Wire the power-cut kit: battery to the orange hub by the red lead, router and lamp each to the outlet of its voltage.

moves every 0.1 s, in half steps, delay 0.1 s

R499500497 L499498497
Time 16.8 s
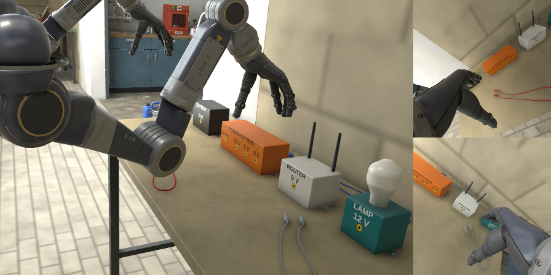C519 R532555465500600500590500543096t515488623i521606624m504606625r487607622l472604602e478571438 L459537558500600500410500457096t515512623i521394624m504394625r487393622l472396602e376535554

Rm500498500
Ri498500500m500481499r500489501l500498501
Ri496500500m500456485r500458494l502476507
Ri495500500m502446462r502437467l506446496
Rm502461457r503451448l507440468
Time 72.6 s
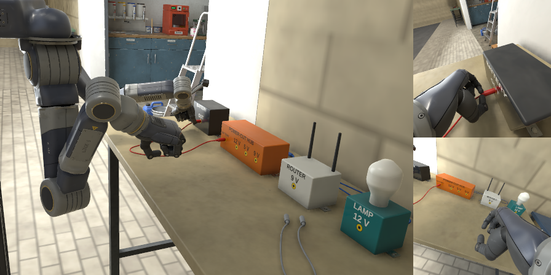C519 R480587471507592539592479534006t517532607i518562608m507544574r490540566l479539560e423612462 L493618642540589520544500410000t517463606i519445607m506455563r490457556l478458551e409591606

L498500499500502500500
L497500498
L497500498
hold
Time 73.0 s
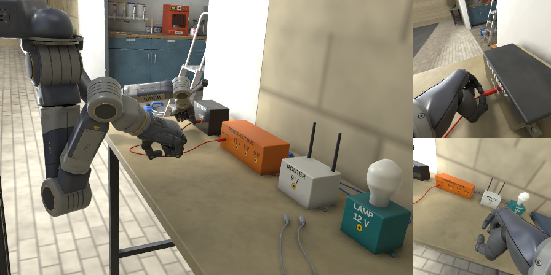C519 R480587471506592539592479534006t517532607i518562608m507544574r490540566l479539560e423612462 L493618642541589520543500410000t518463606i519446608m506455562r490457556l478458551e408592606

Lt500496499i501504498
Lt500498499i501503499m500500502r499500501l501501501
Lm500501502r499501502
Lt500499499i500501499m500501504r500502502l500500501
Lt500502500i499496499m500501507r500502504l500501503
Lt500504500i499493499m500501508r500501507l501502506
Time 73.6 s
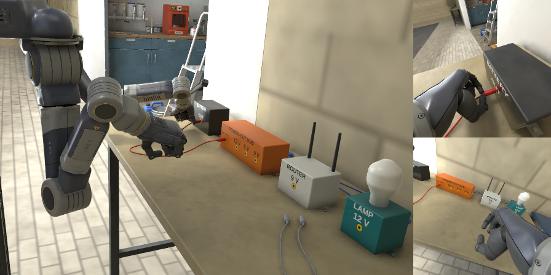C519 R480587471506592539592479534006t517532607i518562608m507544574r490540566l479539560e423612462 L493618642541589520543500410000t518464606i519446608m506456566r490459558l478459552e408591606

Li499493500m500500504r500501506l501502506
Lm500500502r500500504
L497496498m500500502r500500502l500500502
L490482497
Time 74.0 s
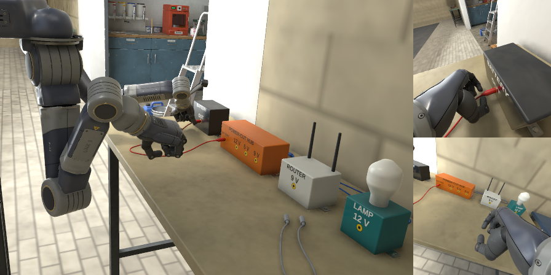C519 R480587471506592539592479534006t517532607i518562608m507544574r490540566l479539560e423612462 L493618642541589520543500410005t518467606i518438608m506457572r490460565l479461559e408592606

L482466491m500500502e492498509
L465454484e485502510
L454450479e480508507
L454458479
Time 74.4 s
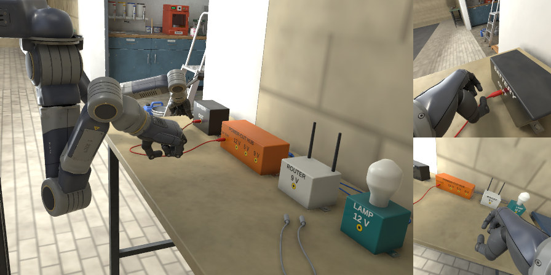C519 R480587471506592539592479534006t517532607i518562608m507544574r490540566l479539560e423612462 L489611640541589520543501410005t518467606i518438608m506457574r490460566l479461559e406592607

L460468481
L464476483
L467480485
L480488490
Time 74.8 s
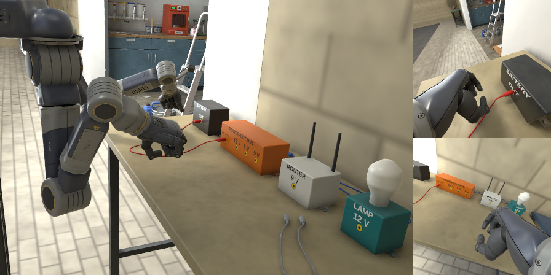C519 R480587471506592539592479534006t517532607i518562608m507544574r490540566l479539560e423612462 L479603635541589520543500410005t518467606i518438608m506457574r490460566l479461559e402594607

hold
hold
hold
R526506495501504503500 L481488496502510501500
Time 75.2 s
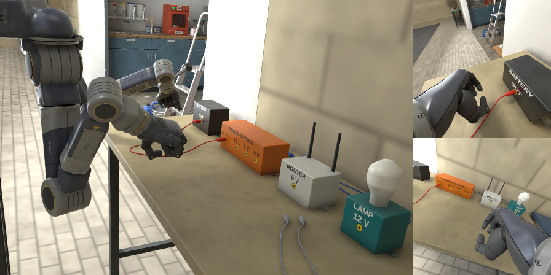C519 R480587471506592539592479534006t517532607i518562608m507544574r490540566l479539560e423612462 L477602634541589520543500410005t518467606i518438608m506457574r490460566l479461559e401595607

R558512488502510504500 L465476493502522504500
R586516482503514507500 L451472492502534504500e445516509
R606518475502518508500 L443472489504544505500e431520505
R614522473502520508500 L441472490506548506500e428524496
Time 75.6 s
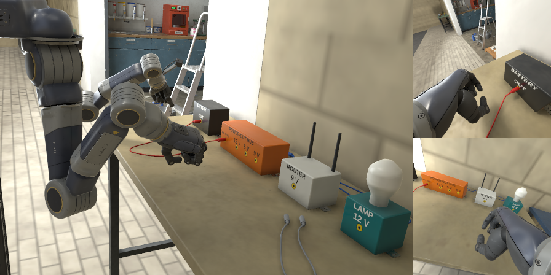C519 R492590469506592540594482528006t517532607i518562608m507544574r490540566l479539560e427611459 L471598633542590515529502404005t518467606i518438608m506457574r490460566l479461559e393597608

R616524474502520508500 L441476490506548506500i500501500e430524488
R616526474502522508500 L442480488507548504500e430524481
R615528476504522509500 L442482488507548504500e431522470
R615530476505522508500 L439484489506546501500e435520461
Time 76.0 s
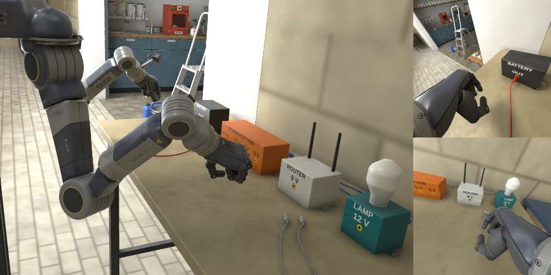C519 R521596463504591541599491511006t517532607i518562608m507544574r490540566l479539560e438606451 L457593630542591502487508401005t518468606i518438608m506457574r490460566l479461559e377603606

R614536477505524508500 L439486489506546501500
R609546482505524508500 L436488487508548502500
R603552485505522508500 L433488488508548502500
R577554492504518505500 L428490487507546500500
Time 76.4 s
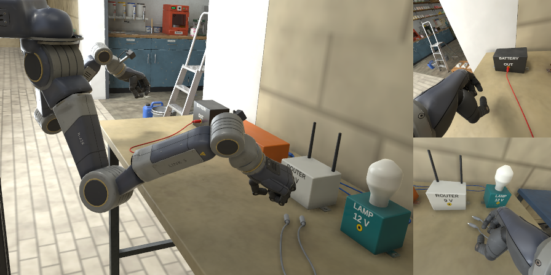C519 R546605458504590544600498495006t517532607i518562608m507544574r490540566l479539560e450599448 L443589627540591492453513413005t518468606i518438608m506457574r490460566l479461559e364607596

R549552499502512501500 L424490487507546500500
R526540504 L417490483507544500500
R510526503 L413494482505542499500e497508466
R501514503 L421496483505536499500e510506476
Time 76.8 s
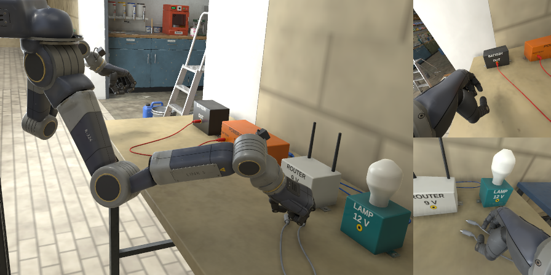C519 R556615459505589545599500489006t517532607i518562608m507544574r490540566l479539560e456597449 L426587623537592485427518434005t518468606i518438608m506457574r490460566l479461559e359610585

L434498486503528499500e512504488
L446502489502520501500e508502498
L456502492500514500500e502500501
R498500499 L474500496
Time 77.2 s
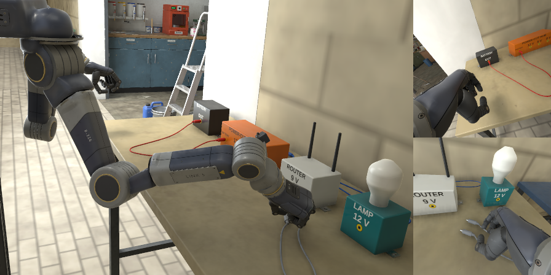C519 R556616459506589545599500488006t517532607i518562608m507544574r490540566l479539560e455597450 L412587620535592482417522449005t518468606i518438608m506457574r490460566l479461559e361611581

L491500499499502502500
L498502499
hold
hold
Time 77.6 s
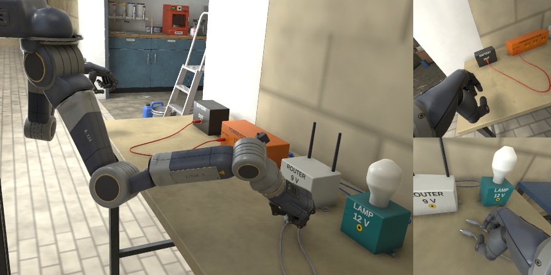C519 R556616459506589545599500488006t517532607i518562608m507544574r490540566l479539560e455597450 L410587620534592480416521451005t518468606i518438608m506457574r490460566l479461559e361611581

hold
R497498501
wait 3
R499504509
R500512519
R502524524
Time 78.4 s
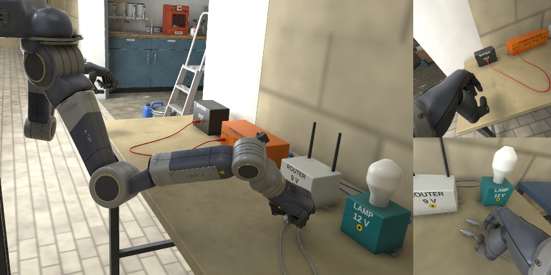C519 R556617459506589545599500488006t517532607i518562608m507544574r490540566l479539560e455598450 L410587620534592480416521451005t518468606i518438608m506457574r490460566l479461559e361611581

R503532523
R501534514
R500528504
R498518499
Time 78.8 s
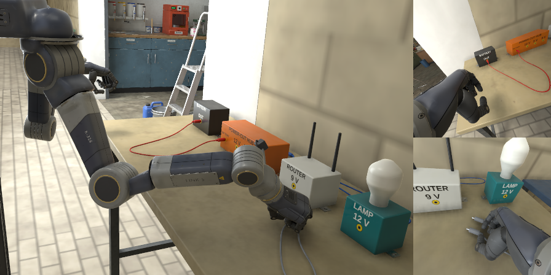C519 R557623464505589545599500488006t517532607i518562608m507544574r490540566l479539560e454599453 L410587620534592480416521451005t518468606i518438608m506457574r490460566l479461559e361611581

R498512499
hold
hold
Rt500504500i501495500
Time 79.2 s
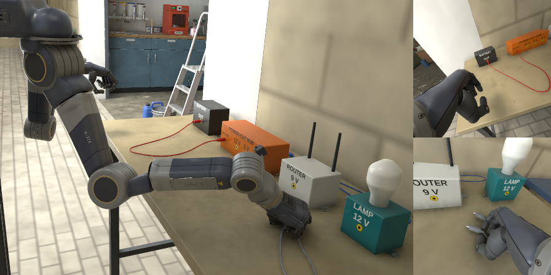C519 R557626464506589545599500488006t518532607i518562608m507544574r490540566l479539560e453600453 L410587620534592480416521451005t518468606i518438608m506457574r490460566l479461559e361611581

Rt500505500
Ri501494500
Ri500494500
Rt500498500i500499500
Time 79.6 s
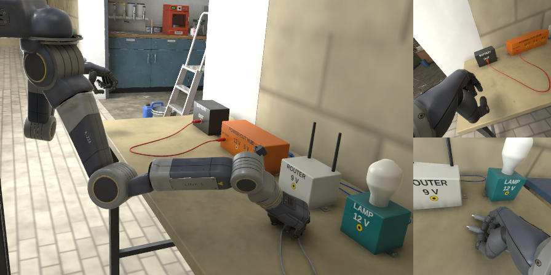C519 R557626464506589545599500488000t518536607i519557608m507544574r490540566l479539560e453600453 L410587620534592480416521451005t518468606i518438608m506457574r490460566l479461559e361611581

Rt500500498i501496497m500500499r500500499l500500499
Rt500503498i501495497m500500497r500500497l500500497
R497498501l501500497
R497492501m500500497r500500497e501496491
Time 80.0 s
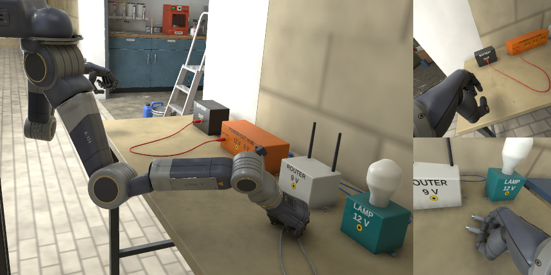C519 R557626464506589545599500488000t518535606i519555608m507544574r490540566l479539559e453600453 L410587620534592480416521451005t518468606i518438608m506457574r490460566l479461559e361611581

R498476499m500500497r500500497l501500498
R498460499500500500500t500503499i500497499m500500497l500500498
R498450499r499501498l500501498
R500448500
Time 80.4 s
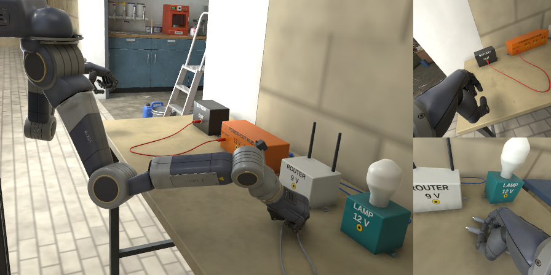C519 R557622464505589545599500488000t517534607i519555608m507544569r491540561l479539556e454599452 L410587620534592480416521451005t518468606i518438608m506457574r490460566l479461559e361611581

R500460500
R500474500
R498488499
hold
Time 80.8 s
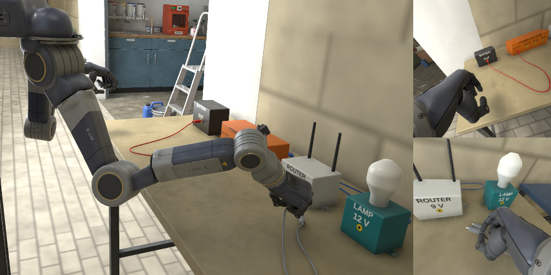C519 R557613464505589545599500488000t517534607i519555609m507544568r490541560l479540555e456597451 L410587620534592480416521451005t518468606i518438608m506457574r490460566l479461559e361611581

hold
R484496507500512500500
R471494513500524500500
R464494525500536500500
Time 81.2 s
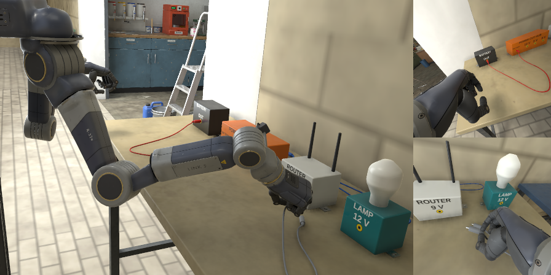C519 R557612464506589545599500487000t517534607i519555609m507544568r490541560l479540555e455598451 L410587620534592480416521451005t518468606i518438608m506457574r490460566l479461559e361611581

R463494531500544500500t501504498i501496498m500500499
R467496536500548500500t501505498i501495497m500500498r500501499l500500499
R473498537500548500500m500500497r500501498l500501498
R477502538500548500500t500506497i501494496r500501498
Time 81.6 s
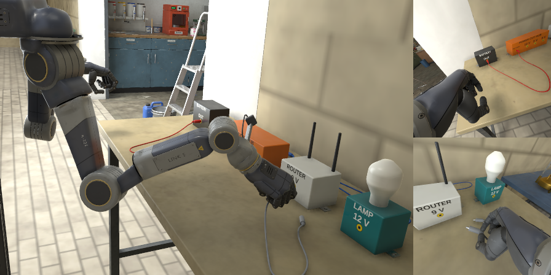C519 R549611471521589540589500454000t518534607i519555609m507544567r490541560l479540554e446605459 L410587620534592480416521451005t518468606i518438608m506457574r490460566l479461559e361611581

R481504540502550501500t500507497i501493496m500501498r500501498l500501498
R489506542502550501500m500501498r500501498
R495510544499548502500r500501498
R506514548499548502500l500500499e538486523
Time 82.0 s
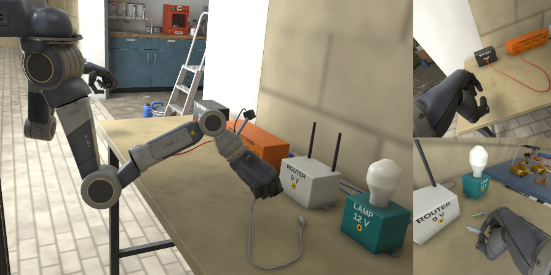C519 R545612479534589531566501425000t517536607i519553608m507545564r490542557l478542552e444607466 L410587620534592480416521451005t518468606i518438608m506457574r490460566l479461559e361611581

R516518551500544500500m500500499
R525518543499526497500t501505497i501496498
R526516530
R520510514502502501500t501504498
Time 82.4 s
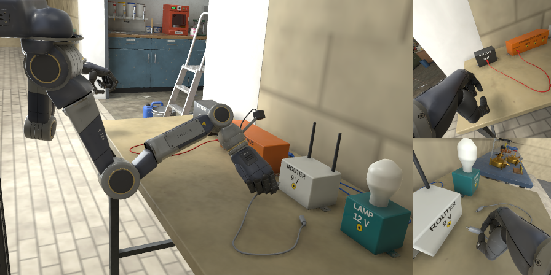C519 R549616489542589518541500409000t517536607i519553607m507545563r490543556l478542551e453603471 L410587620534592480416521451005t518468606i518438608m506457574r490460566l479461559e361611581

R510504506502500501500t501503499i500497499m500500502r500500501l501500501
R503502502m500499503r500499502l501499502
Rm500499503r500499503
Rt501504498m500500502l500499502
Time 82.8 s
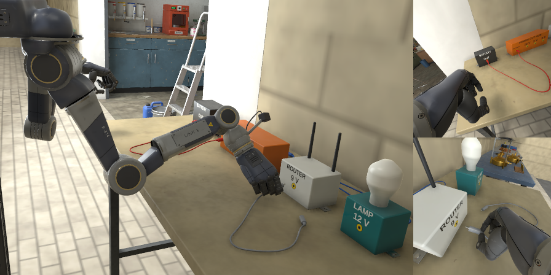C519 R552618492541589519541500409000t517535607i519553608m507544564r490542557l478541552e455602473 L410587620534592480416521451005t518468606i518438608m506457574r490460566l479461559e361611581

hold
hold
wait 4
R502498501498502503500
R505498503496504507500
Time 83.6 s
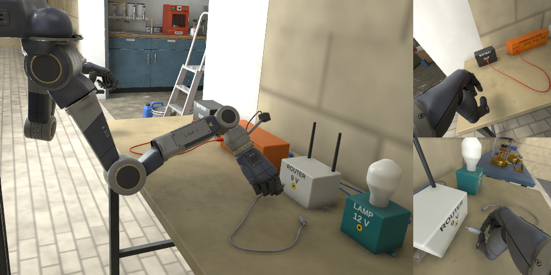C519 R552618492541589519541500409000t517535607i519553608m507544566r490542559l478540554e455602473 L410587620534592480416521451005t518468606i518438608m506457574r490460566l479461559e361611581

R510498503494506510500
R510500503495506513500
R509498505496504511500
R507498504497504510500
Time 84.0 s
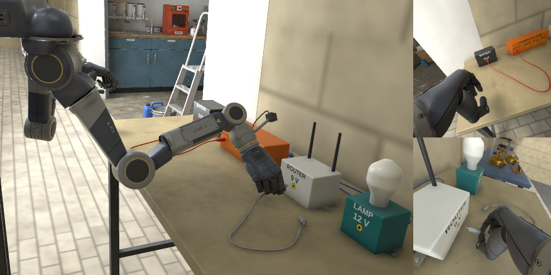C519 R554618492536592514538499407000t517535607i519553608m507544566r490542559l478540554e461598475 L410587620534592480416521451005t518468606i518438608m506457574r490460566l479461559e361611581

R509498505496504507500
R513498505497502505500
R511498504498502503500
R507498504
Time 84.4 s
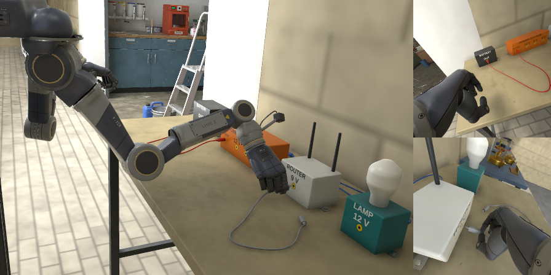C519 R556618493530595510535499406000t517535607i519553608m507544566r490542559l478540554e466594478 L410587620534592480416521451005t518468606i518438608m506457574r490460566l479461559e361611581

R505498503
R506498501
R506500501
R507498504
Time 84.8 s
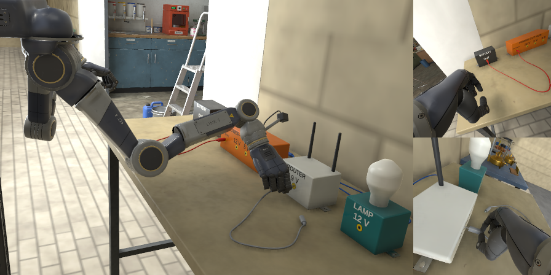C519 R558618494529595509534499406000t517535607i519553608m507544566r490542559l478540554e467592479 L410587620534592480416521451005t518468606i518438608m506457574r490460566l479461559e361611581

R507498504l501500500
R509498505t502505498i501496498r500500499
R509496508t502506497i501495497m500500499l500501499
R509496508i501494497m500500498r500501498l500501498
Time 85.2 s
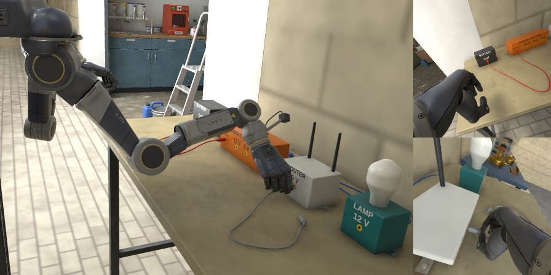C519 R559618494529595509534499406000t516535607i519554608m507544566r490542559l479540554e468591479 L410587620534592480416521451005t518468606i518438608m506457574r490460566l479461559e361611581

R511496509t503507497m500500497r500501498
R513496510i501493496r500501498l500501498
R513496510501498498500m500501499
R511498509
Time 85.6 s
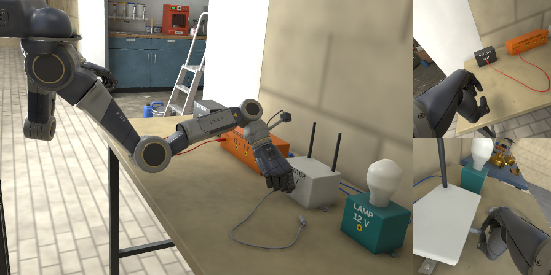C519 R560618495529595509534499406000t514536606i519554608m507544564r490543557l478542552e469590480 L410587620534592480416521451005t518468606i518438608m506457574r490460566l479461559e361611581

hold
hold
hold
R505498503
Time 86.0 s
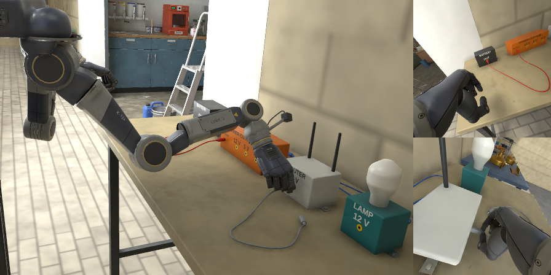C519 R561618496529595509534499406000t514536606i519554608m507545563r490543556l478542551e470590480 L410587620534592480416521451005t518468606i518438608m506457574r490460566l479461559e361611581

R503498499
R498498499
R495498497
hold
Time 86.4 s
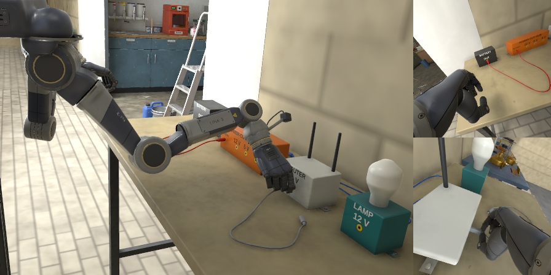C519 R560618495529595510534499406000t515536606i519554608m507545563r490543556l478542551e469590480 L410587620534592480416521451005t518468606i518438608m506457574r490460566l479461559e361611581

Rt502506497i501494497m500500499r499500499
Rt502504498i501496498m499500500
Rt502503498m499499502r500500501l501499501
Rm500499503r500499503l501499502
Rm500499503l501499502
Rl500499502
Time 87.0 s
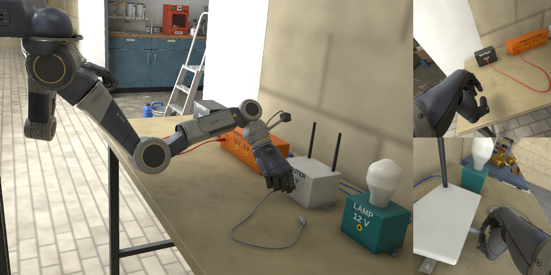C519 R560618495529595510535499406000t516535606i519553608m506544565r490542557l478541552e469591480 L410587620534592480416521451005t518468606i518438608m506457574r490460566l479461559e361611581

R497500498
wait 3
Rt501503499i500498499m500500502r500500501l501500501
Rt501501499i499502499m500499503r500500502l501499502
Rt501498500i499507500m500498504r500500504l501498503
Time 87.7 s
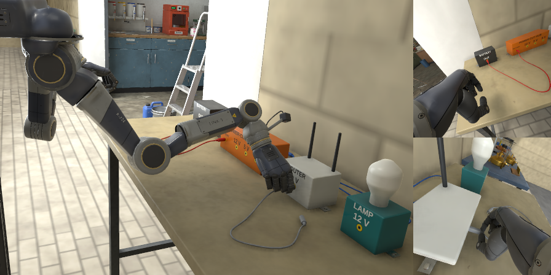C519 R560618495529595510535499406000t517535607i519553608m506544567r490542560l478540554e469591479 L410587620534592480416521451005t518468606i518438608m506457574r490460566l479461559e361611581

Rt501497501i499508500m500498504l501498503
R499498497t500497500m500500502r500500502
Rt500499500m500500502r500500502l500500502
R497488498m500501502
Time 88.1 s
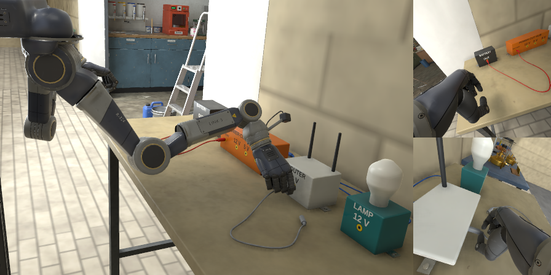C519 R560618495529595510535499406004t518532607i518561608m506542571r490541563l479538558e468591479 L410587620534592480416521451005t518468606i518438608m506457574r490460566l479461559e361611581

R489472496r500500502
R474458489r500499501l500501501
R459450480m500501501r500499501
R453452477r500499501e487514478
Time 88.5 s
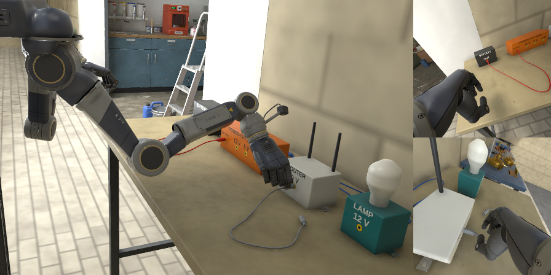C519 R556611493529595510535499406005t517532607i518562608m506543573r490541565l478539559e468592479 L410587620534592480416521451005t518468606i518438608m506457574r490460566l479461559e361611581

R457464479
R460474481
R464478483
R473484486
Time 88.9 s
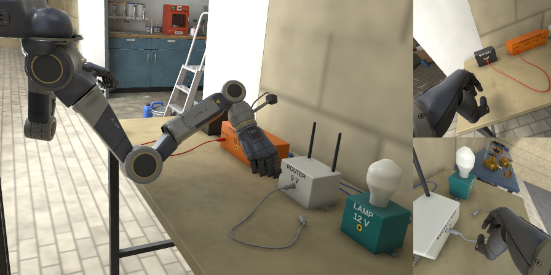C519 R548604489530595510535499406005t517532607i518562608m506543574r490540566l478539560e465595475 L410587620534592480416521451005t518468606i518438608m506457574r490460566l479461559e361611581

hold
hold
hold
hold
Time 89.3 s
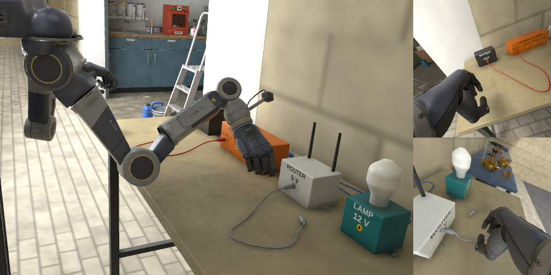C519 R545602488529595510535499406005t517532607i518562608m506543574r490540566l478539560e463596474 L410587620534592480416521451005t518468606i518438608m506457574r490460566l479461559e361611581

hold
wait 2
R508496486501488498500
R519494472502474497500
R527496458502462497500
